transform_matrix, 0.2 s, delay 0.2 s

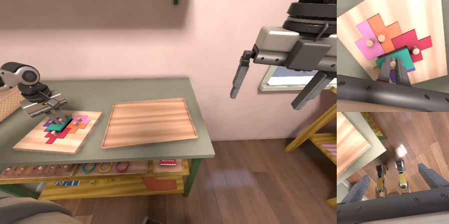R 391 -99 1093, 0 0 -100, 0 -100 0, 110. L 325 566 872, 4 7 -100, -92 40 -1, 13. Base. Camera 119 26 1251, 70 23 -68, 31 -95 0
right matrix: 1.000 -0.001 0.000 0.391 -0.001 -1.000 0.000 -0.099 0.000 0.000 -1.000 1.093; gripper: 0.110
left matrix: -0.394 -0.918 0.036 0.325 -0.916 0.396 0.068 0.566 -0.077 -0.006 -0.997 0.872; gripper: 0.013
base: 0.000 0.000 0.000

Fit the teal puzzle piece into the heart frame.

left matrix: -0.392 -0.919 0.037 0.326 -0.917 0.394 0.068 0.565 -0.077 -0.008 -0.997 0.869; gripper: 0.010
